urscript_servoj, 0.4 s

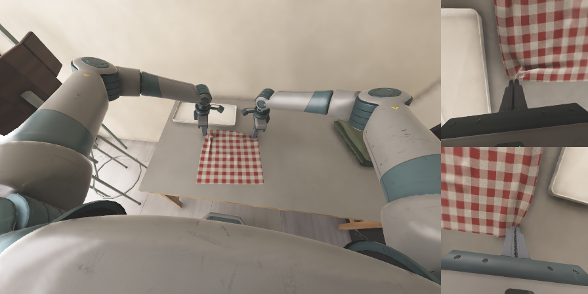R joints 79 22 -108 81 82 -67 -34, 646 -109 14, 0 0 -100, 99 12 0, 3. L joints 83 28 -113 90 81 -67 -15, 617 172 26, -1 5 -100, -99 -17 0, 2. Torso joints 696. Base. Head 8 58. Camera 125 10 696, 52 7 -85, 14 -99 0
servoj([1.3749, 0.3765, -1.8815, 1.4100, 1.4369, -1.1635, -0.5981]) # right
rq_move(249) # right
servoj([1.4403, 0.4943, -1.9637, 1.5705, 1.4195, -1.1691, -0.2602]) # left
rq_move(250) # left
set_torso([0.696])
set_base([0.000, 0.000, 0.0000])
set_head([0.1404, 1.0118])

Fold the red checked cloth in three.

servoj([1.3741, 0.3788, -1.8812, 1.4130, 1.4378, -1.1645, -0.5978]) # right
rq_move(243) # right
servoj([1.4407, 0.4946, -1.9638, 1.5714, 1.4191, -1.1691, -0.2604]) # left
rq_move(253) # left
set_base([0.000, 0.000, 0.0002])
